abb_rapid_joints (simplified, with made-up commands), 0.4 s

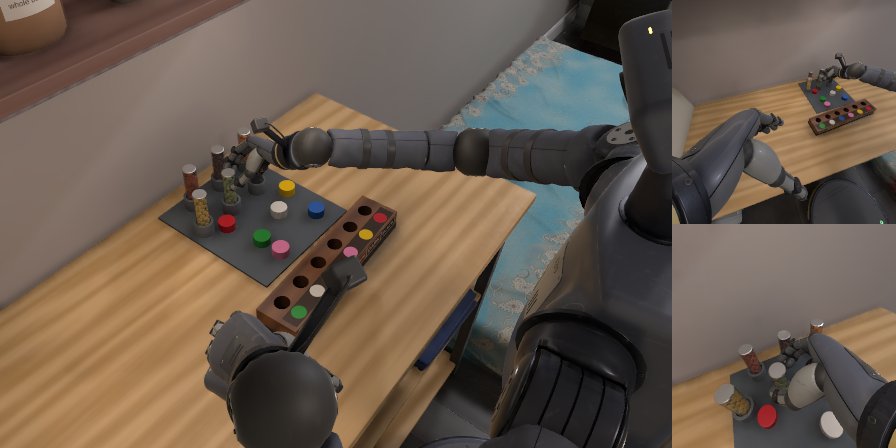R joints 53 25 -56 75 14 -58 109, 750 -147 101, 49 46 -74, 69 -72 0, 40, tips 15 19 124, 24 74 125, 6 75 126, -10 40 67, -21 39 60. L joints 2 73 44 132 110 -92 50, 334 286 363, -13 -50 -86, -99 10 9, 96, tips 15 12 123, 21 -106 124, 4 -106 125, -13 -107 122, -28 -104 102. Torso joints 690. Base. Camera 144 569 907, 32 -63 -71, -87 -50 5
T_ROB_R: MoveAbsJ [53.4,25.0,-55.8,75.4,13.7,-58.2,109.5], v10, fine, tool0;
T_ROB_R: g_MoveTo 40.4;
T_ROB_R: Set_thumb [14.9,19.0,124.4];
T_ROB_R: Set_index [23.8,74.3,125.2];
T_ROB_R: Set_middle [6.0,74.5,125.8];
T_ROB_R: Set_ring [-9.9,40.2,66.5];
T_ROB_R: Set_little [-21.5,38.7,60.0];
T_ROB_L: MoveAbsJ [2.0,73.4,43.6,132.3,109.7,-91.8,49.8], v10, fine, tool0;
T_ROB_L: g_MoveTo 96.0;
T_ROB_L: Set_thumb [15.0,12.0,123.1];
T_ROB_L: Set_index [21.1,-105.7,124.2];
T_ROB_L: Set_middle [4.0,-106.2,125.3];
T_ROB_L: Set_ring [-12.6,-106.9,121.5];
T_ROB_L: Set_little [-28.2,-104.4,102.2];
Set_torso [689.7];
Set_base [0.0,0.0,0.0];

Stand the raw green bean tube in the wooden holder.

T_ROB_R: MoveAbsJ [53.4,24.7,-55.9,74.9,13.4,-57.9,109.6], v10, fine, tool0;
T_ROB_R: g_MoveTo 30.6;
T_ROB_R: Set_thumb [14.9,26.0,124.4];
T_ROB_R: Set_index [23.8,67.8,125.2];
T_ROB_R: Set_middle [6.0,66.5,124.8];
T_ROB_R: Set_ring [-10.7,40.4,65.8];
T_ROB_R: Set_little [-21.2,38.8,60.1];
T_ROB_L: MoveAbsJ [2.0,73.3,43.7,132.5,109.6,-91.6,49.9], v10, fine, tool0;
